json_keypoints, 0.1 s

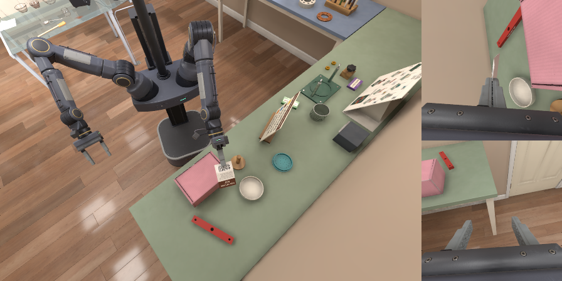R 457 -418 179, 75 16 -64, 21 -98 0, 71. L 712 109 220, 86 -9 -50, -50 5 -87, 0. Base. Camera 1001 -10 1028, -45 12 -88, 35 94 -5
{"right": {"points": [367.0, -436.9, 255.4, 447.7, -373.3, 178.7, 466.5, -461.9, 178.4]}, "left": {"points": [609.1, 119.7, 280.6, 707.4, 109.6, 211.7, 717.5, 108.5, 229.1]}, "base": [0.0, 0.0, 0.000]}

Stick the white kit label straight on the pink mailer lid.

{"right": {"points": [367.2, -437.4, 255.3, 447.9, -373.8, 178.5, 466.6, -462.4, 178.2]}, "left": {"points": [568.2, 78.1, 269.9, 666.9, 79.2, 201.1, 677.0, 79.3, 218.4]}, "base": [0.1, 0.2, 0.000]}
